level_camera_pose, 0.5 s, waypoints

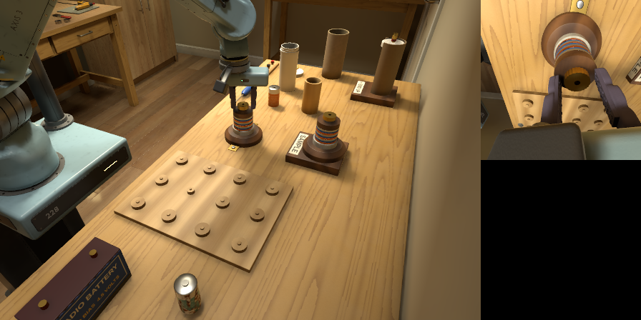R -18 374 681, 0 100 0, 100 0 -9, 37. Camera 473, -1 63 78, 100 2 0
R495593420500600500600500491037

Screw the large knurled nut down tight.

R497593418501600500573499568024
